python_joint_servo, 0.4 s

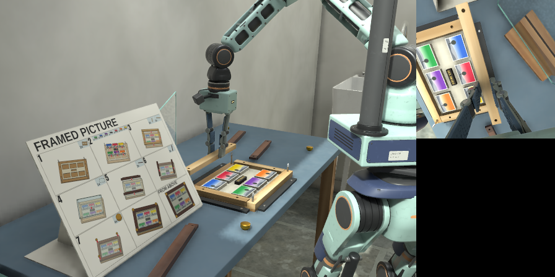R joints -40 47 41 103 -42 46 -40, 192 469 85, 0 0 -100, 61 79 0, 23. Torso joints 384. Base. Camera -1103 680 516, 95 -13 -29, -13 -99 2
arm.servo_j([-0.702, 0.815, 0.721, 1.798, -0.725, 0.809, -0.692])
arm.gripper.move(0.023)
torso.move(0.384)
base.move(0.000, 0.000, 0.000)

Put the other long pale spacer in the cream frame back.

arm.servo_j([-0.703, 0.815, 0.718, 1.806, -0.726, 0.805, -0.687])
arm.gripper.move(0.012)
